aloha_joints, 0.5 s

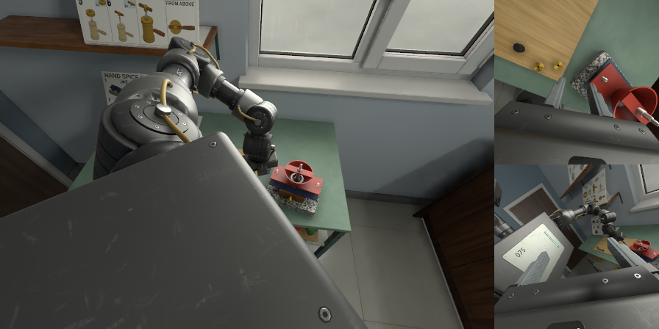R joints 49 37 -16 126 -63 42 -78, 362 -103 602, -37 93 -7, 88 32 -36, 110. L joints 58 67 -94 121 -63 -41 27, 361 428 154, 19 13 -97, 92 -36 13, 43. Torso joints 937. Head 60 54. Camera 87 63 823, 30 51 -81, 86 -51 0
[1.008, 1.164, -1.648, 2.107, -1.106, -0.715, 0.467, 0.39, 0.861, 0.639, -0.284, 2.191, -1.098, 0.734, -1.356, 1.00, 0.937, 1.039, 0.942]

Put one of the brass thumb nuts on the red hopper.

[0.831, 1.115, -1.710, 1.917, -0.862, -0.769, 0.004, 0.39, 0.860, 0.640, -0.284, 2.190, -1.098, 0.735, -1.357, 1.00, 0.937, 1.039, 0.942]
